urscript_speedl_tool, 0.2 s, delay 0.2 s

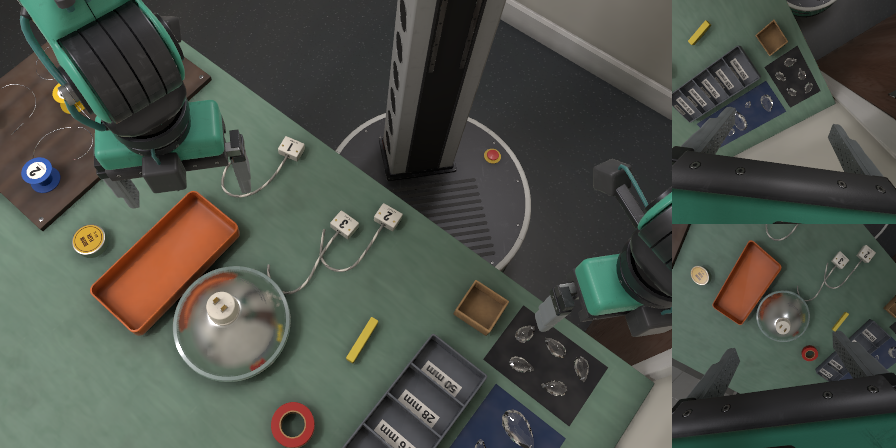R -169 581 298, 0 100 0, 99 0 14, 110. L 269 630 174, 0 100 0, 99 0 15, 110. Camera 1776, -1 92 40, 100 2 0

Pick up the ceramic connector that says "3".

speedl(in_tool([-0.001, -0.006, -0.001, 0.05, -0.16, -0.26]), a=5) # right
rq_move(96) # right
speedl(in_tool([0.026, -0.163, 0.045, 0.03, -0.12, 0.35]), a=5) # left
rq_move(96) # left
